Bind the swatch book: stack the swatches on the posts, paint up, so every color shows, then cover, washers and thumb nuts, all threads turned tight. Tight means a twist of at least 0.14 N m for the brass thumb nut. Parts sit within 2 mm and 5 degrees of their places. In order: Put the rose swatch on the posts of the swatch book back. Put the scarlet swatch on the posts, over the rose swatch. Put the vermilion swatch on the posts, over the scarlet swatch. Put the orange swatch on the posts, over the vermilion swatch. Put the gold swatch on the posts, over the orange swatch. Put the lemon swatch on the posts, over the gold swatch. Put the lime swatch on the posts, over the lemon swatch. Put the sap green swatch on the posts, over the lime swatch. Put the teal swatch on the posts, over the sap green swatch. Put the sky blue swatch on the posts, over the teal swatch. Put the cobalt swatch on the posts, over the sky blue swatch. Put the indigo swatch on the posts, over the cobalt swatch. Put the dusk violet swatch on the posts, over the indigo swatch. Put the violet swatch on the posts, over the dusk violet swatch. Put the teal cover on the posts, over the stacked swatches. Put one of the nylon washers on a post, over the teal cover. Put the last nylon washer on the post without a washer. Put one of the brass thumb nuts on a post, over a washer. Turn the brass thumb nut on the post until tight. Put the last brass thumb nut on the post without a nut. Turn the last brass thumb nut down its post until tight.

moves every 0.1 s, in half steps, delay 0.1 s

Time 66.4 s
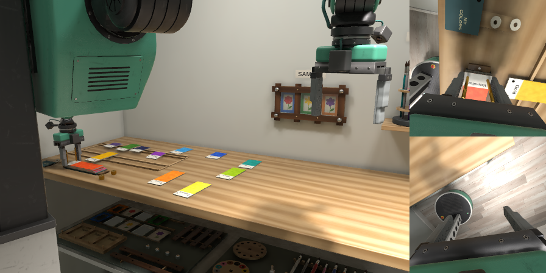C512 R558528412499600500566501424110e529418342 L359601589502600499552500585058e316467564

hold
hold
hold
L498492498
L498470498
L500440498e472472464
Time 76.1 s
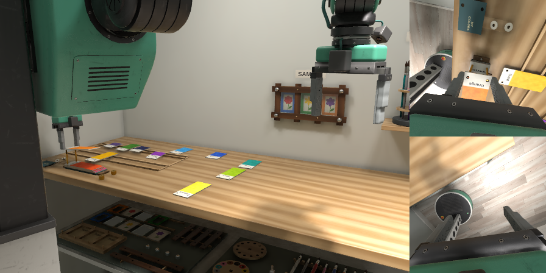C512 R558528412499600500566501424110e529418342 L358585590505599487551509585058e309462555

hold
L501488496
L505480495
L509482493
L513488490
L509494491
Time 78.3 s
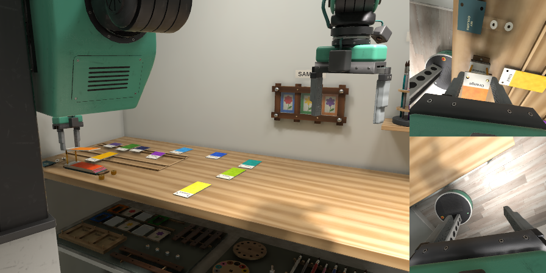C512 R558528412499600500566501424110e529418342 L359586590504599487552509585058e310462556

L498508498
L498508500
L498508500
L500510498
L498510498
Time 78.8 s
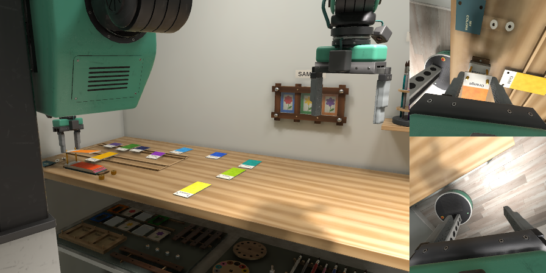C512 R558528412499600500566501424110e529418342 L359589590504599487552509585058e311463558

L498508498
L498504498
hold
hold
L498514498511500504500
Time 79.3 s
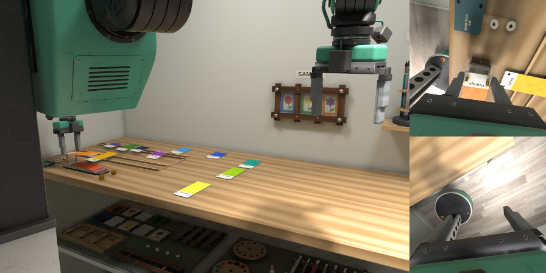C512 R558528412499600500566501424110e529418342 L359591590504599487552509585058e312464559

L500530498522500509500
L501536496519500507500
L502534498
L500526498504500499500
L500514498
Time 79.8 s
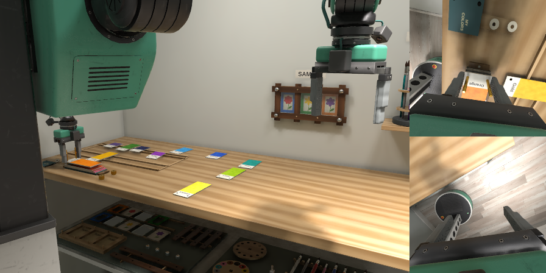C512 R558528412499600500566501424110e529418342 L359599590500600498552501586058e314466562

L500504498
hold
hold
hold
L500498498500500502511
hold
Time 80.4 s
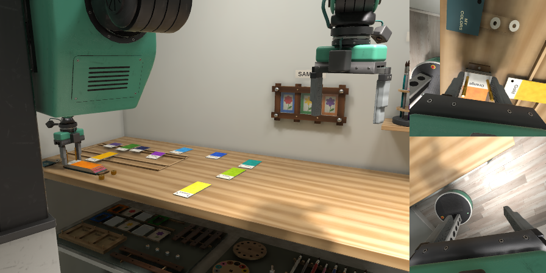C512 R558528412499600500566501424110e529418342 L359600589500600499552501586058e315467563

hold
hold
L498494498
L498472498
L500442498
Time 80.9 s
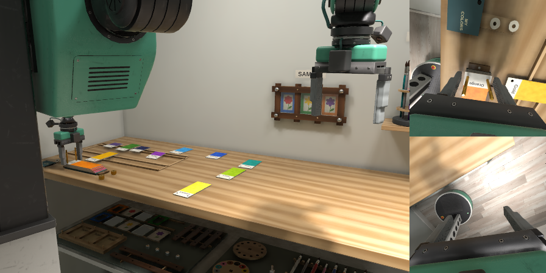C512 R558528412499600500566501424110e529418342 L359599589499600499552501586069e315467563

L502416500500494500500e466462453
L505408503500482500500e466464449
L512438512500456498500e481490471
L522478523500432498500
L527506530500420500500
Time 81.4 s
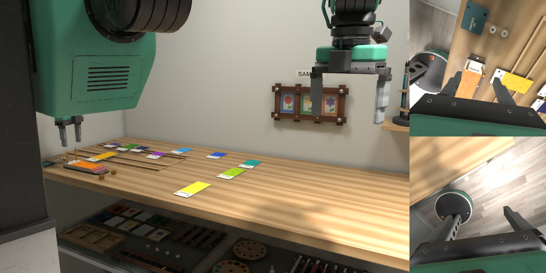C512 R558528412499600500566501424110e529418342 L361581592500600499530501595069e308460553

L525516533500418500500
L523518531500418500500
L522516527502418498500
L524514525502418498500
L524514527500418500500
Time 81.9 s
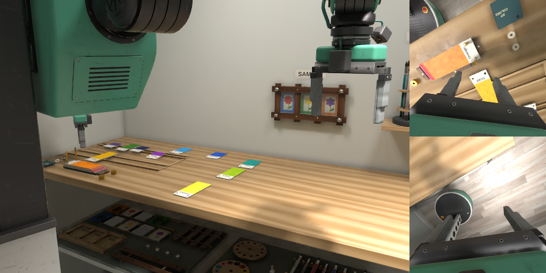C512 R558528412499600500566501424110e529418342 L368586600500600500455500589069e313466560

L522514527500424500500
L520512523502436498500
L512506512502462498500
L502500502500486500500
hold
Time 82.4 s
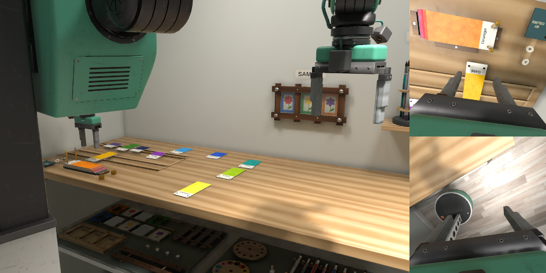C512 R558528412499600500566501424110e529418342 L373589606500600500415500553069e317470566

hold
L501520494
L503544491
L503556493
L501554496
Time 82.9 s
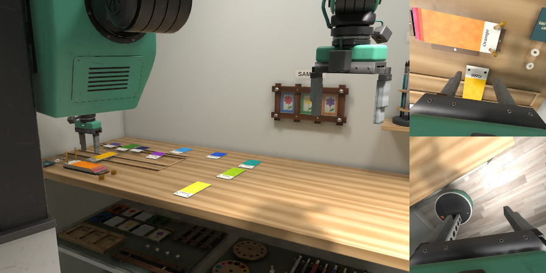C512 R558528412499600500566501424110e529418342 L373595605500600500415500553069e320472568

L499540496
L499520496
L499506496
L500500498
hold
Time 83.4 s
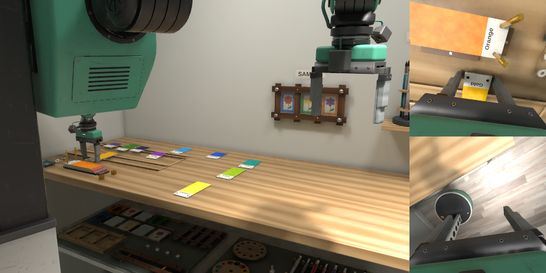C512 R558528412499600500566501424110e529418342 L373603604500600500415500553069e323476571

hold
L500498498500500500482
hold
hold
hold
L500494498
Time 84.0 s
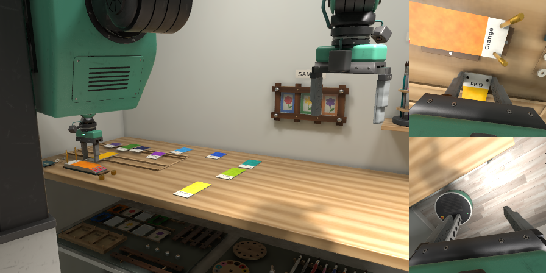C512 R558528412499600500566501424110e529418342 L373603604500600500415500553058e324477571

L500470498
L498440498500502500490
L495414493500516500500e460464462
L491402483498534498500e454464450
L486422478495556497500
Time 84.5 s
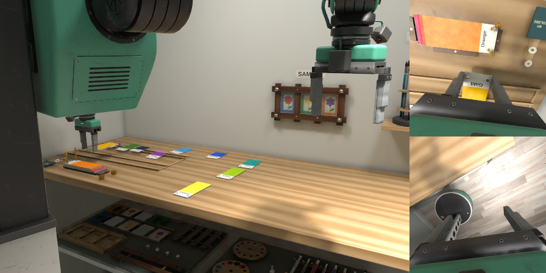C512 R558528412499600500566501424110e529418342 L373589604500600500420500560058e318471566

L480454473493574497500
L479478471495582497500
L481490471495582495500
L479496471495582493500
L479498471495584493500e485492480
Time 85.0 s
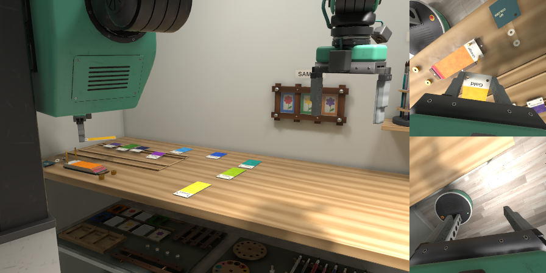C512 R558528412499600500566501424110e529418342 L368580597502600493478507597058e311464558

L479498469497582492500
L479500471498580490500
L477508471498566490500
L480516473497546494500
L487512482500524498500
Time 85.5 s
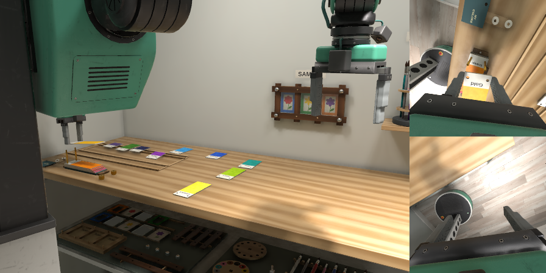C512 R558528412499600500566501424110e529418342 L362581589505599488546509588058e308462553

L495504493500508498500
hold
L500498498500500500500
hold
hold
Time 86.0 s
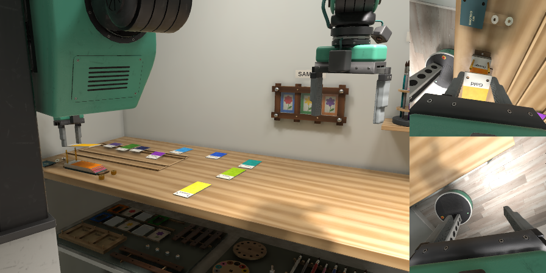C512 R558528412499600500566501424110e529418342 L361582588504599487552509585058e308461553

L496500501
L492504503500502500500
L492504503
L492504503
L492504503
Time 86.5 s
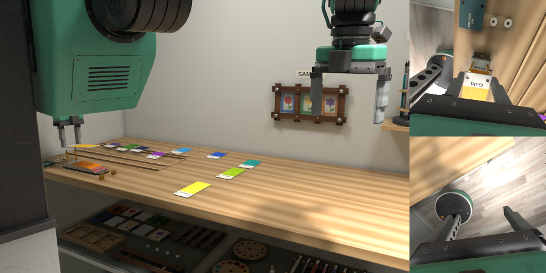C512 R558528412499600500566501424110e529418342 L360583589504599487553509585058e308462554

L492504503
L496506501
L498508498
L498508498
L500508498
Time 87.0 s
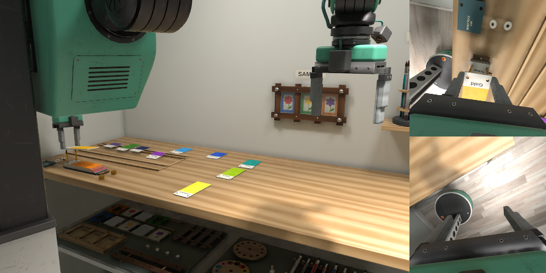C512 R558528412499600500566501424110e529418342 L359585590504599487553509585058e309462555

L500508498
L500508498
L500508498
L498508500
L498510500
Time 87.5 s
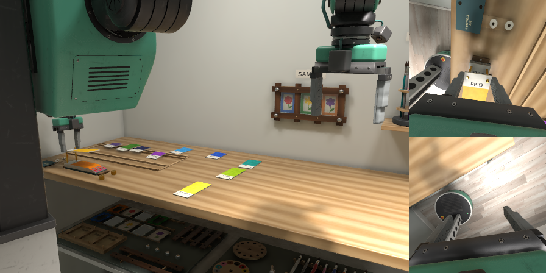C512 R558528412499600500566501424110e529418342 L359588590504599487553509585058e310463556

L498510498
L498510498
L498508498
L498506498
hold
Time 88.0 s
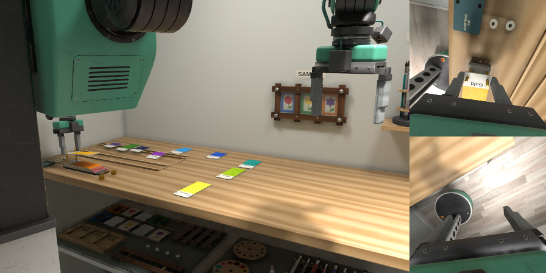C512 R558528412499600500566501424110e529418342 L359591590504599487553509584058e311465558

hold
hold
L498512498513500504500
L499526496521500507500
L501532496517500505500
L502532498509500503500
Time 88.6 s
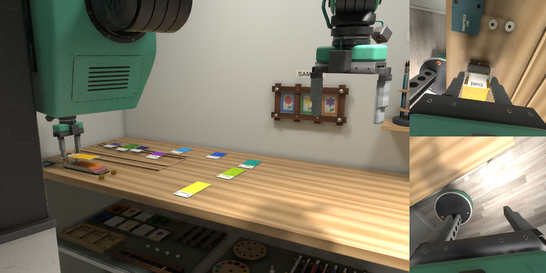C512 R558528412499600500566501424110e529418342 L359594590502600495553503585058e312465559

L500524498504500501500
L500512498
L500504498502500500500
hold
hold
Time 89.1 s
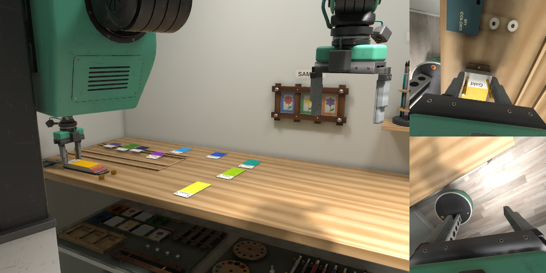C512 R558528412499600500566501424110e529418342 L359599589500600500553500585058e314467562

hold
L500500498500500500510
hold
hold
hold
